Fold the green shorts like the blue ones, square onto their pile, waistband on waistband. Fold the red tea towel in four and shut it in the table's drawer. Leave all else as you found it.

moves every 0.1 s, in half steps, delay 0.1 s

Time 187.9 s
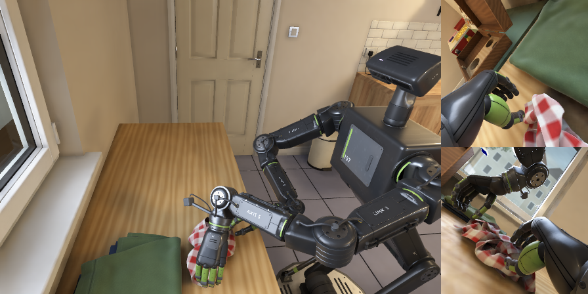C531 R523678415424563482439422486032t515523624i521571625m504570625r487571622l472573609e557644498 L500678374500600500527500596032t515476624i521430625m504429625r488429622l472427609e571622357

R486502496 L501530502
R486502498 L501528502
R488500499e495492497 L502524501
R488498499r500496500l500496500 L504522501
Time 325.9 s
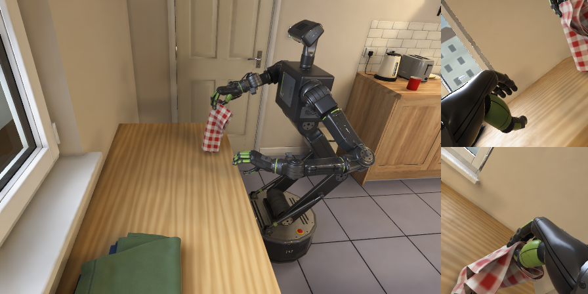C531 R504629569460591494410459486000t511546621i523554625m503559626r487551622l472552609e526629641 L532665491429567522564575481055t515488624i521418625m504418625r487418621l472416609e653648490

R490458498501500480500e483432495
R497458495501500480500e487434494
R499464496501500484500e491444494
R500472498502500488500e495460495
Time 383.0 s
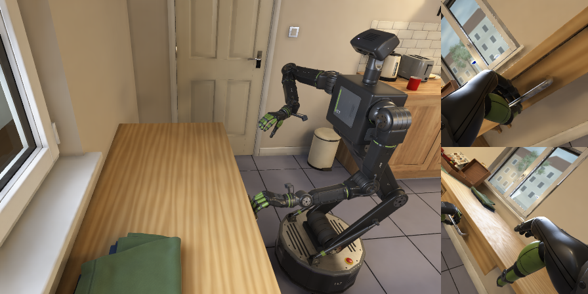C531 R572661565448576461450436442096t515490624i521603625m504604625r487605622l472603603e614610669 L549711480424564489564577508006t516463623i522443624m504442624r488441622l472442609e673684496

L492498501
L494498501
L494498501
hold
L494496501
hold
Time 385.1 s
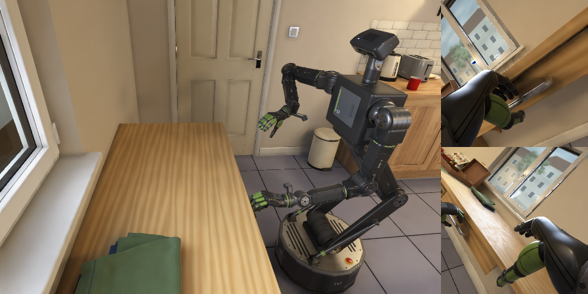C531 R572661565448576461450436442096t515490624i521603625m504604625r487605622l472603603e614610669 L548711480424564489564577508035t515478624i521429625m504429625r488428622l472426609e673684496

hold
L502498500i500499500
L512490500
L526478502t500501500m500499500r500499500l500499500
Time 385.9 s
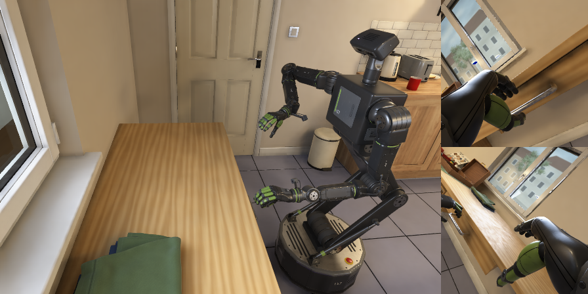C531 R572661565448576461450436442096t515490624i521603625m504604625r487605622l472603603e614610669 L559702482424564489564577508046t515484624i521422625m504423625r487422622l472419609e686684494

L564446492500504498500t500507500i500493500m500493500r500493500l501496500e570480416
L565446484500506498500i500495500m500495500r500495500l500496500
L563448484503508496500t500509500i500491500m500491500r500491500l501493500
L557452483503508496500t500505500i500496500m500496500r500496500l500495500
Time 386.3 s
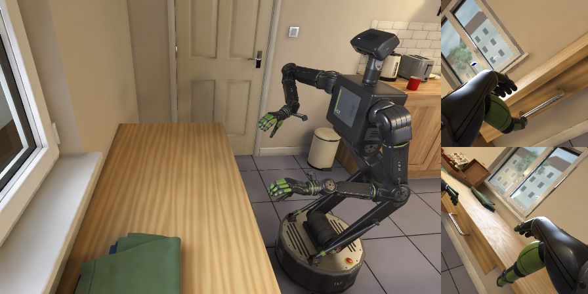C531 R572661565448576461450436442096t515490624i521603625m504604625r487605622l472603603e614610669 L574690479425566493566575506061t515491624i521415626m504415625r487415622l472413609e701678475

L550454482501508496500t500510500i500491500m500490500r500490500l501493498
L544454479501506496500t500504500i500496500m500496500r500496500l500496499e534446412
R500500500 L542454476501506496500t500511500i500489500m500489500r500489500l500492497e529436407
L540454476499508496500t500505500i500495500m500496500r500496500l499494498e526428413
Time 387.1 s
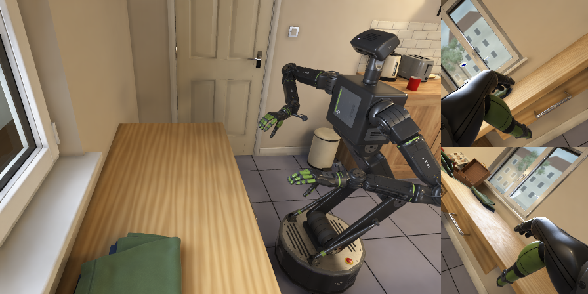C531 R572661565448576461450436442096t515490624i521603625m504604625r487605622l472603603e614610669 L590673472429570500570571501096t515510623i521399626m504396625r487396622l472398603e712653443

Li500497499e498500500
Ll500500501
Ll500499500
hold
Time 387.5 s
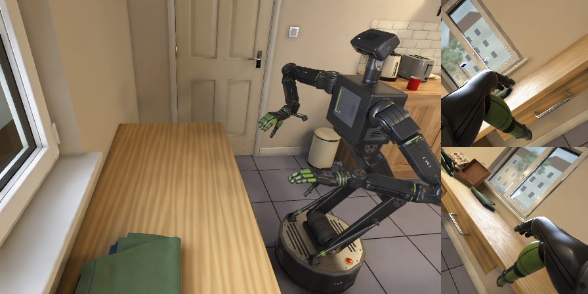C531 R572661565448576461450436442096t515490624i521603625m504604625r487605622l472603603e614610669 L590673472429570499570571501096t515511623i521398626m504396625r487395622l472397603e712653443

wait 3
L498500500
Le500502502
L500500500
hold
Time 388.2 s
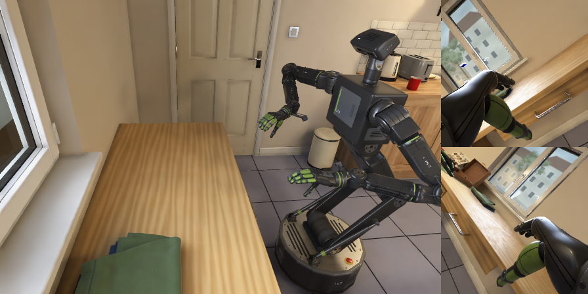C531 R572661565448576461450436442096t515490624i521603625m504604625r487605622l472603603e614610669 L590673472429570499570571501096t515511623i521398625m504396625r487395622l472396603e712653443

hold
hold
hold
hold
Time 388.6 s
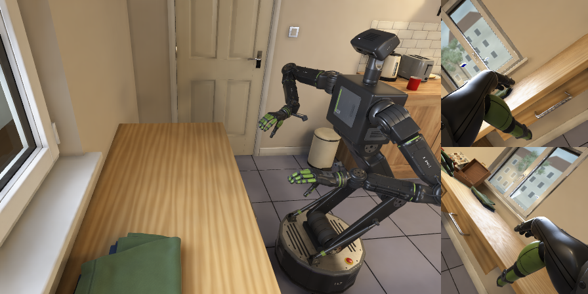C531 R572661565448576461450436442096t515490624i521603625m504604625r487605622l472603603e614610669 L590673472429570499570571501096t515511623i521398625m504396625r487395622l472396603e712653443

hold
hold
hold
hold
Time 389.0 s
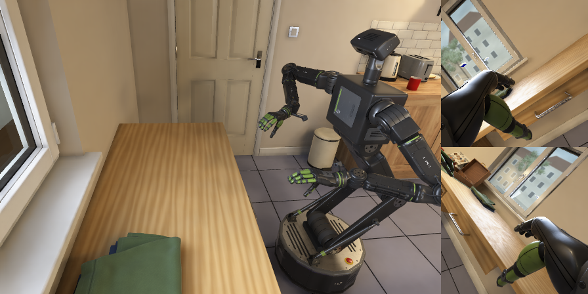C531 R572661565448576461450436442096t515490624i521603625m504604625r487605622l472603603e614610669 L590673472429570499570571501096t515511623i521398625m504396625r487395622l472396603e712653443

done
